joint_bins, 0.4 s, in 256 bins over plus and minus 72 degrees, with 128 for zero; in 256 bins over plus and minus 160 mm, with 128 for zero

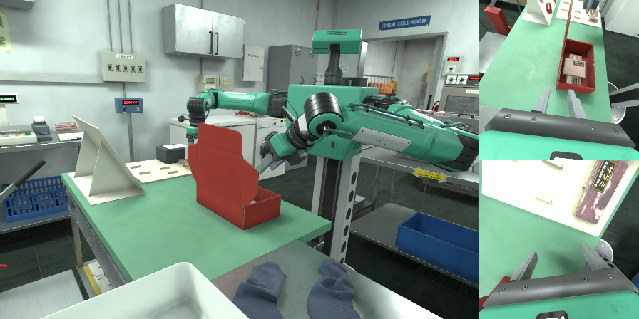R joints 94 81 -95 122 -90 88 -71, 450 -418 116, 1 1 -100, -93 -37 -1, 90. L joints 82 38 -71 78 118 -79 -59, 678 128 220, -9 -69 -72, -99 13 0, 35. Torso joints 620. Base. Camera 1260 537 427, -73 -63 -26, -66 75 4

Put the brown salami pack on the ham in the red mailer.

124 154 132 123 127 129 138 209 128 128 128 128 128 128 128 81 128 128 128 128
